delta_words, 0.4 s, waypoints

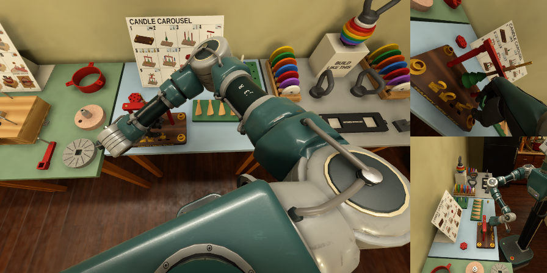R -186 580 292, 39 92 9, -11 -5 99, 6, tips 15 32 124, 16 62 125, 7 44 74, -10 40 66, -21 39 60. Base. Camera 1499, 0 91 42, 100 0 0

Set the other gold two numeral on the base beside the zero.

R right 2 up 2 away 1 tipnear 6 tipleft 21 close 1t500500500i500500500m500500499r500500500l500500500 B500500500
